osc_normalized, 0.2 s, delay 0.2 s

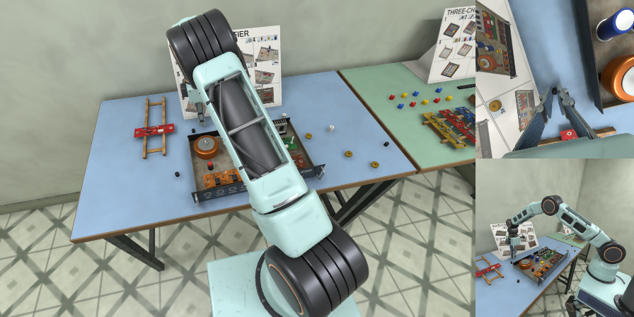R 645 129 27, 0 0 -100, -100 -2 0, 12. Base. Camera -8 120 644, 57 -12 -81, -21 -98 0

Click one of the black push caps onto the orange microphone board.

[-0.218, -0.082, 0.128, 0.000, 0.000, 0.000, 1.00, 0.000, 0.000, 0.000]
